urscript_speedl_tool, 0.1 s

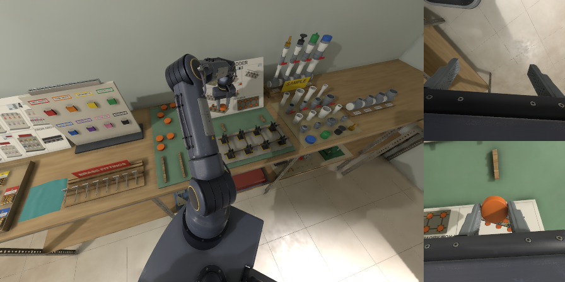R 62 605 671, 0 100 0, -96 0 -28, 40. L -463 482 -263, 0 100 0, -41 0 -91, 110. Base. Head -66 54. Camera 745, 0 81 58, 100 0 0

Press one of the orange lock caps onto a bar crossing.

speedl(in_tool([0.117, -0.214, 0.005, 0.00, 0.00, 0.00]), a=5) # right
rq_move(252) # right
speedl(in_tool([0.000, 0.000, 0.000, 0.00, 0.00, 0.00]), a=5) # left
rq_move(0) # left
set_base([0.000, 0.000, 0.00])
set_head([0.00, 0.00])
